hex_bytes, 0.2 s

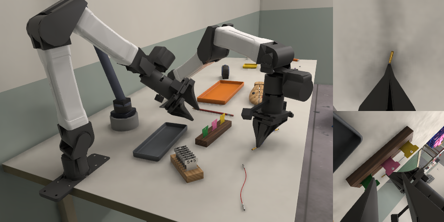R 62 337 825, 80 59 -13, 51 -54 66, 40. L 236 397 709, -6 100 -4, -58 0 82, 0. Camera 409, -3 37 93, 100 7 0

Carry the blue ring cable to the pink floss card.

80080080080080080076780080080080880180DFFF
